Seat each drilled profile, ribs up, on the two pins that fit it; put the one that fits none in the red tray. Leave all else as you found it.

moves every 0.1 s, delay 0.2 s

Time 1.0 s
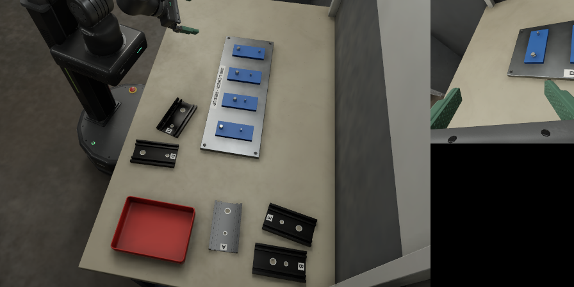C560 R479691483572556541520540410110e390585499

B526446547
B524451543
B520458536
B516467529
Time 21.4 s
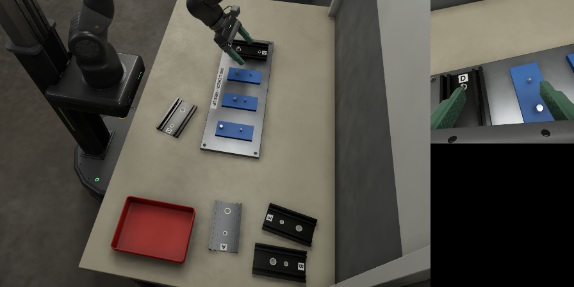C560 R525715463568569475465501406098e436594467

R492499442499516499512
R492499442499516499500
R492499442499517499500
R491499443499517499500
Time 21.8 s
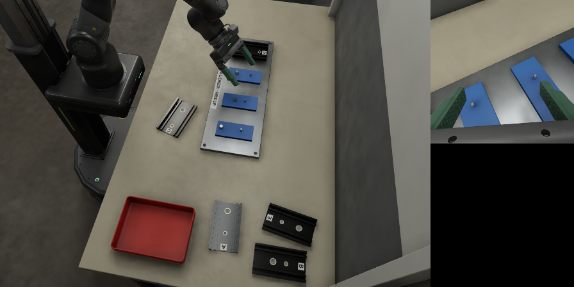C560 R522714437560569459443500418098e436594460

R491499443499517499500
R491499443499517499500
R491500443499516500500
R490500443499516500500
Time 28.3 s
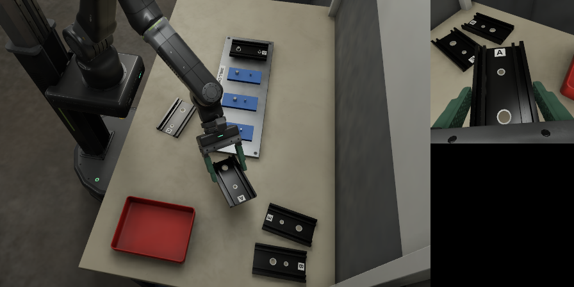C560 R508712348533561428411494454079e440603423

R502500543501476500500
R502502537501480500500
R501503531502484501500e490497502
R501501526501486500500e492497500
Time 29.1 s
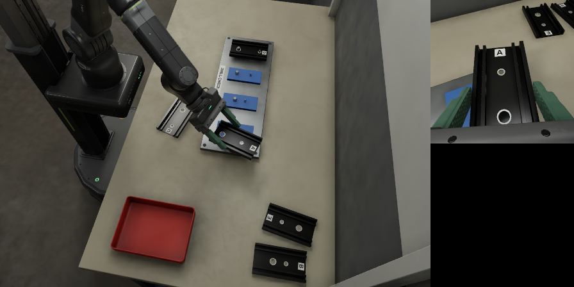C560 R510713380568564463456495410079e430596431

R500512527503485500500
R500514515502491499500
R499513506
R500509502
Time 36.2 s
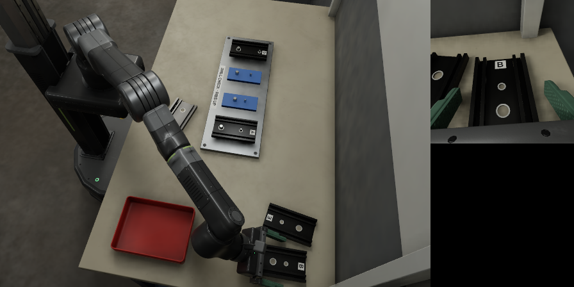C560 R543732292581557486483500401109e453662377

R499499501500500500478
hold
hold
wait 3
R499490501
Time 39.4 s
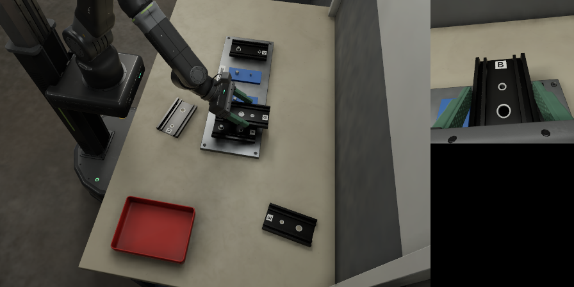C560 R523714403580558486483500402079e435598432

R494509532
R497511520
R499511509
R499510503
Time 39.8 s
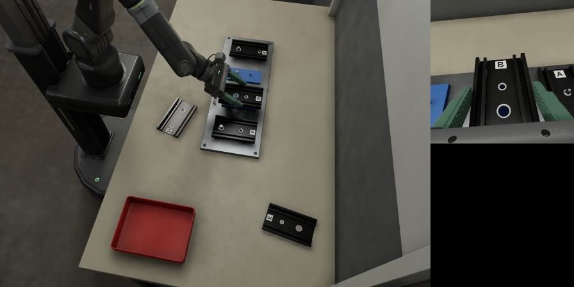C560 R520717422580558485482499402079e436597437

R499506500
hold
hold
hold
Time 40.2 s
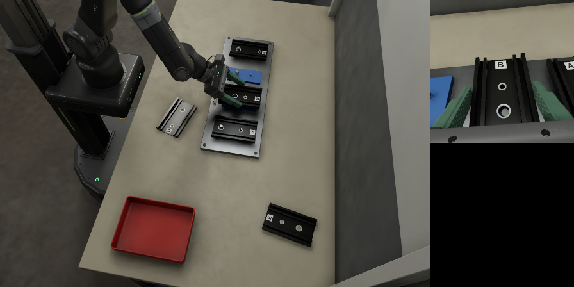C560 R520721424581557486483500402079e441599434

R500499500
R500500500
R500502500
R500504500
R499505500
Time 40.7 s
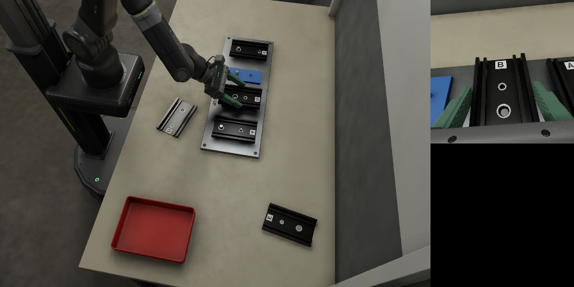C560 R520722424581557486483500401079e441600434

R499506500
R499506501
R499505501
R499503501
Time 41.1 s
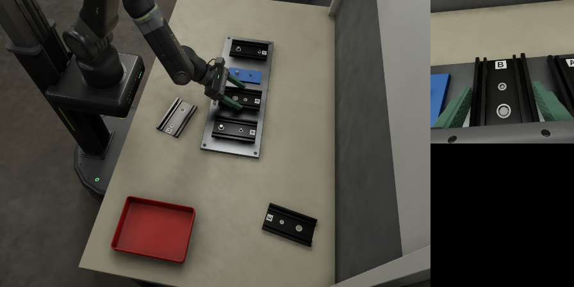C560 R520724423581557486483500401079e444602432

hold
hold
hold
R499499500500500500519
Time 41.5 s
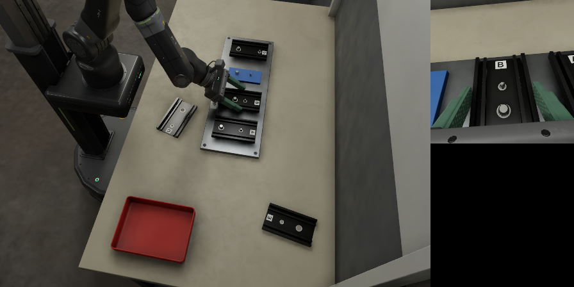C560 R520726424581557486483500402079e445603431

hold
hold
R499499501
hold
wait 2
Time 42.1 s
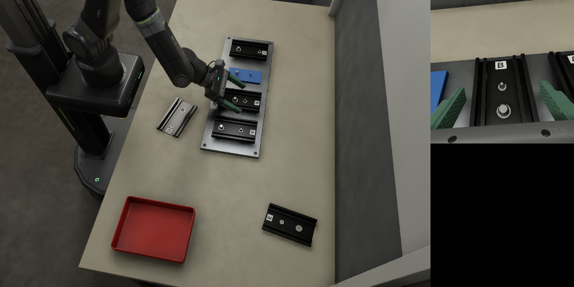C560 R520726423581557486483500402098e445603431

hold
hold
hold
R499500500
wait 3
R499491500
R499482500
R500477500500497500500
R502477499500495500500
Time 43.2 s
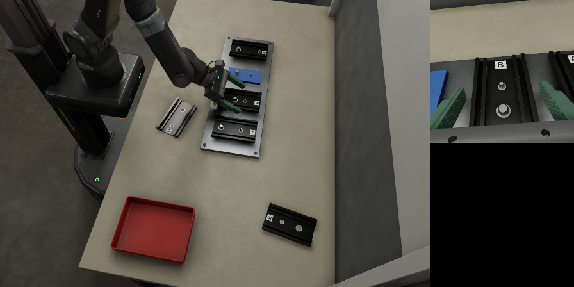C560 R520725423581557486483500402098e444602432

R503481497500493500500
R504486497500490501500
R505491495500488501500
R506494494500486501500
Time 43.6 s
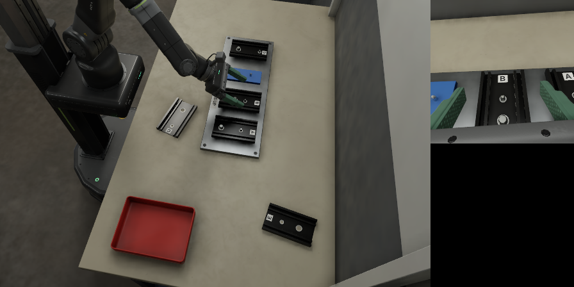C560 R521716423582557492490500401098e436596437

R508496493500481502500
R508498491499477502500
R508501489499474503500
R508501489499473504512
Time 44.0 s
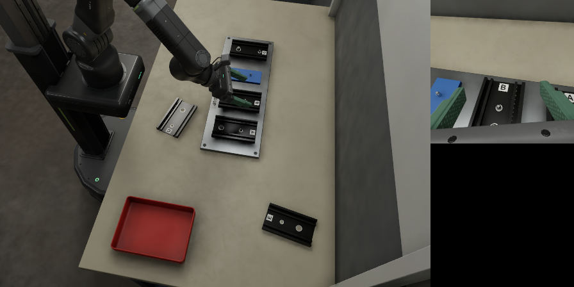C560 R524713420580558511513500401098e435596437

R507501488498473504500
R507501488497473504500
R507501487496473504500
R506500487496473504500
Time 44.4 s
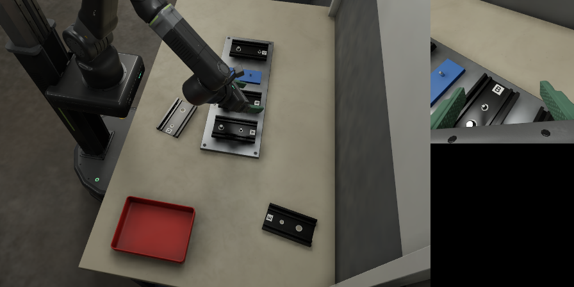C560 R528713415567563540551500414099e443602429

R506500487495474504500
R506501487494474504500
R506501486493474503500
R506501485493474503500
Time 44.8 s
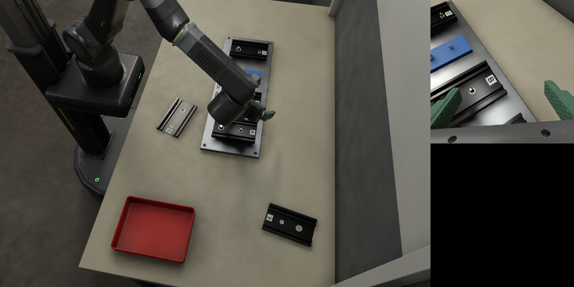C560 R531714409542570558581500442110e452611422

R506501485492474503500
R506502485491474502500
R506502484491474501500
R507503484491474500500
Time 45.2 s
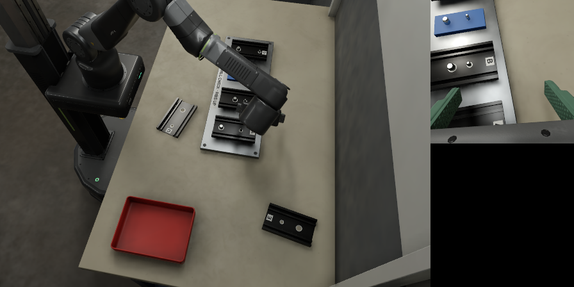C560 R534714401513578561598500479110e463622418

R507503483490475499500
R507503483489475498500
R508503483489475496500
R508503482489475495500
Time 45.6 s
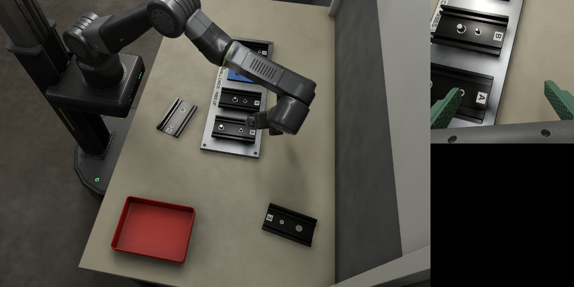C560 R537716394491586550598500518110e473634418

R509503482489475494500
R510503482489476494500
R510504482490476492500
R510504483490476491500
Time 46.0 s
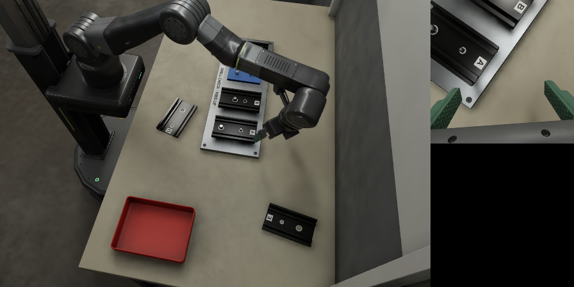C560 R541717385482594530584499554110e478640420

R510502483491477490500
R511502484492478489500
R509503487493481490500
R507502490495485492500
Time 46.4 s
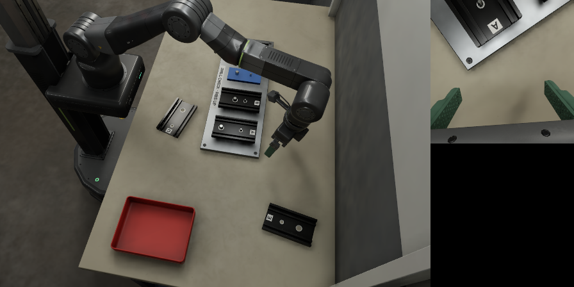C560 R546719377488599510559499581110e479640422

R505500494497490494500
R503500496498494496500
hold
hold
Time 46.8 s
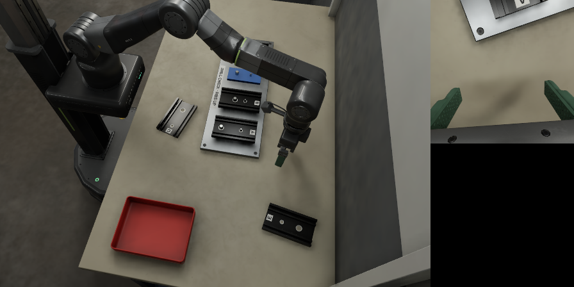C560 R550720372498600501538499592110e477637423

hold
B500497500
B501487500
B503473500
B505460500
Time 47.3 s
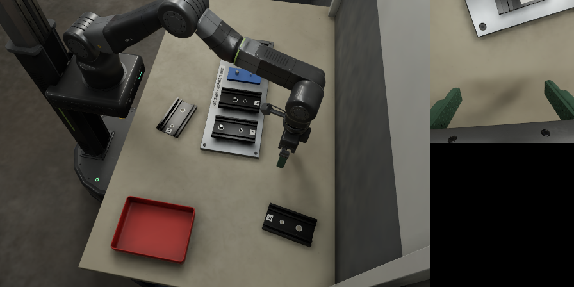C560 R551720372500600500536500593110e477637422

B505450500
B506444500
B506441500
B506441500
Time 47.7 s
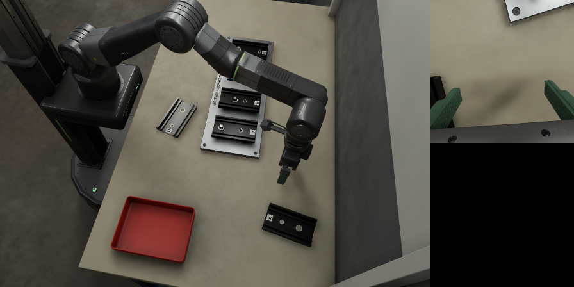C560 R550721356500600500536500593110e476637406

B506445500
B505453500
B504463500
B503476500
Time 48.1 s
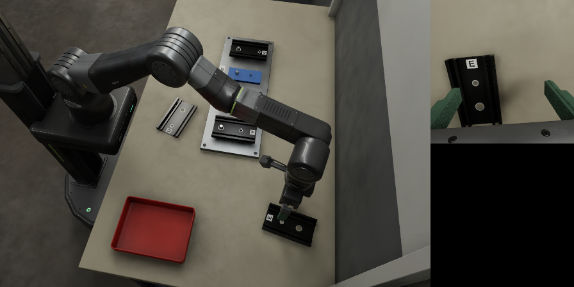C560 R548721329500600500536500593110e474637381

B501490500
hold
hold
hold
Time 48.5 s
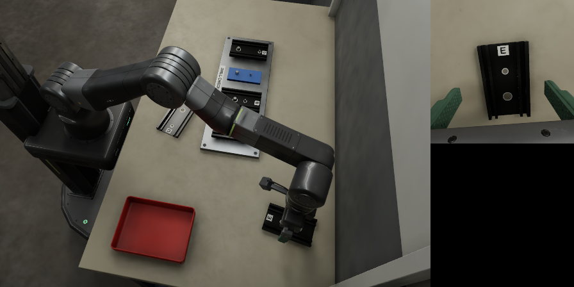C560 R547721318500600501536499593110e473636369

hold
hold
hold
R503504500
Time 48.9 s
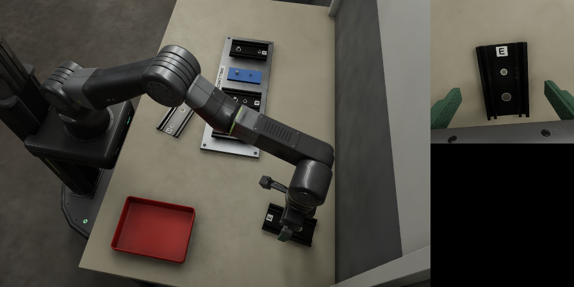C560 R547720319500600500536500593110e473637369

R507510499
R511517499
R512520499499499500500
R509521499
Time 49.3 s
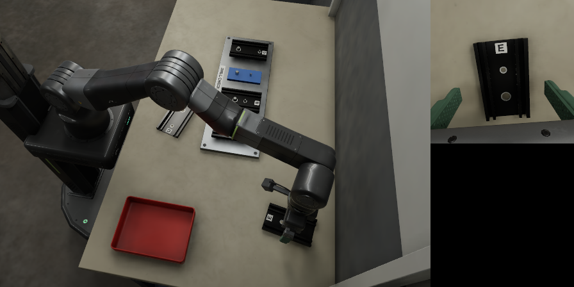C560 R549724318500600500536500593110e475640369

R504518499
R501512500
R500507501
R500504501
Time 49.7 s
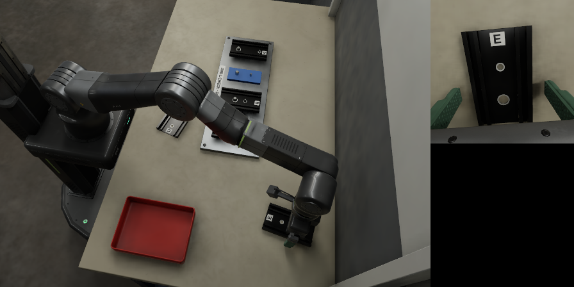C560 R553733317500600500535500594110e479648368

R499501501
hold
hold
R499499501500500500460
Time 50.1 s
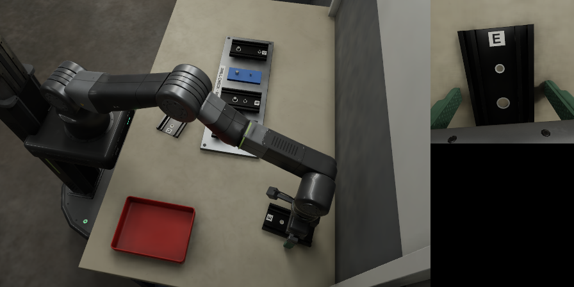C560 R553734318500600500535500594110e479649368

R499499501500500500460
R499499501500500500460
R499499501500500500460
R499499500500500500477
hold
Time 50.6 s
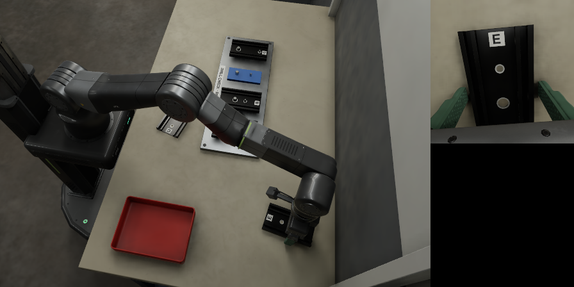C560 R553734318500600500535500594082e479649368

hold
hold
R499491501
R499480502500499500500
R498467507500496499500
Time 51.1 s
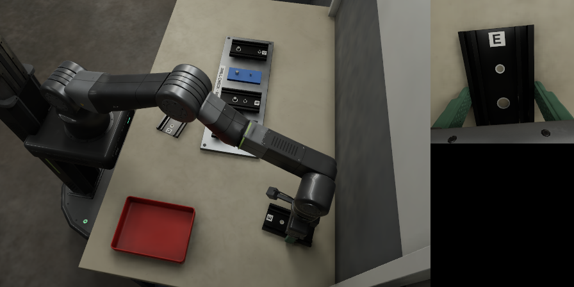C560 R553734317500600500535500594080e479649368

R497460514500491500500
R494466526500483500500
R492479536500476500500
R491489540500473500500
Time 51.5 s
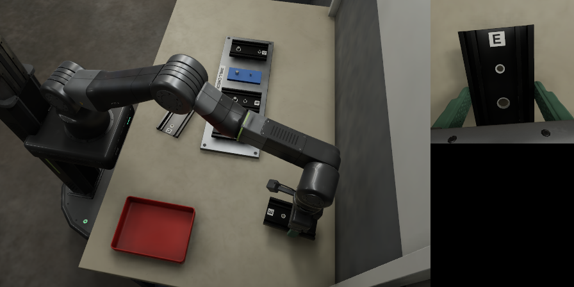C560 R552722320500600500529500596080e477642370

R491495541500472500500
R491498540500472500500
R491498540500473500500
R491499540500473501500
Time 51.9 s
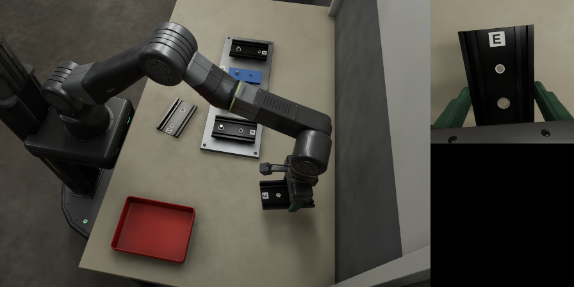C560 R549717336501600500489500599080e471628380

R490499540500473501500
R490499540500473500500
R491498540500472500500
R491498540501472500500
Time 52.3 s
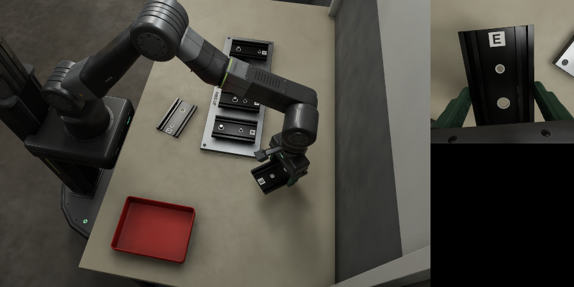C560 R545717354500600499449500586080e467620389

R491498539501473500500
R491498539500473500500
R491499540500473500500
R490499540500473500500
